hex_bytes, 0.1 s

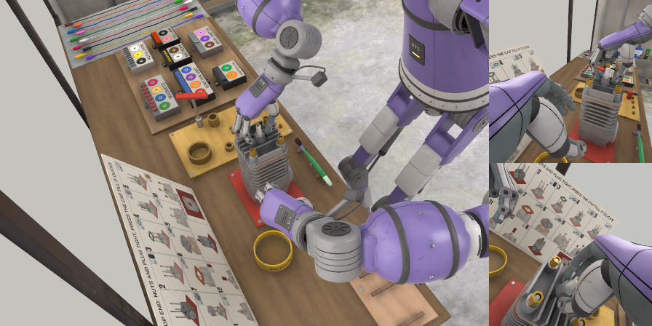R -43 672 577, -4 100 -2, -89 -4 -44, 29, tips 15 24 124, 24 69 125, 6 68 125, -10 40 66. L 14 677 406, 15 78 60, 91 13 -40, 49, tips 15 -15 124, 24 -78 126, 6 -79 125, -10 -41 66. Base. Camera 891, -9 80 59, 99 11 0

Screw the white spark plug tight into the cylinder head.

7FC7FF8008008007EEC0F7F37B480D80082680D80082480D7F47FE8048008008008008008007DC800800800800800800800800800800800800800800800
